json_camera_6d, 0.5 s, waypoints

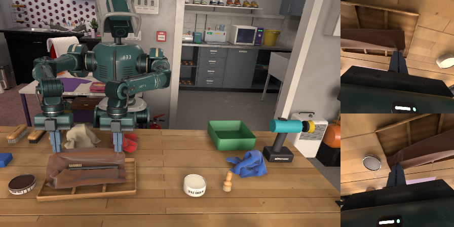R -389 119 801, -3 97 25, 99 -1 14, 2. L -184 121 827, -4 95 30, 100 3 7, 2. Base. Camera 604, 6 -90 -43
{"right": {"position": [-0.389, 0.119, 0.801], "rotation": [-0.141, -0.248, 0.958, 0.990, -0.006, 0.144], "gripper": 0.002}, "left": {"position": [-0.184, 0.121, 0.827], "rotation": [-0.055, -0.307, 0.950, 0.998, 0.025, 0.065], "gripper": 0.002}, "base": [0.000, 0.000, 0.000]}

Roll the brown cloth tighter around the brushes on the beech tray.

{"right": {"position": [-0.389, 0.119, 0.801], "rotation": [-0.142, -0.248, 0.958, 0.989, -0.004, 0.145], "gripper": 0.004}, "left": {"position": [-0.184, 0.121, 0.827], "rotation": [-0.055, -0.307, 0.950, 0.998, 0.024, 0.066], "gripper": 0.000}, "base": [0.000, 0.000, 0.000]}
